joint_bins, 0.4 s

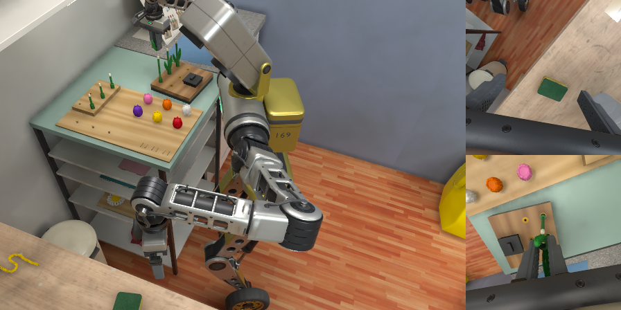R joints 83 93 -61 106 -83 111 -42, 318 -472 205, 0 0 -100, 83 -55 0, 15. L joints 28 114 -15 115 116 -95 17, 291 431 234, 0 0 -100, 0 100 0, 110. Torso joints 414. Base. Camera 211 889 1056, -11 -67 -74, -99 11 5

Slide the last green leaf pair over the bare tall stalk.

121 133 122 134 127 114 128 33 128 128 128 128 128 128 128 255 128 128 128 128
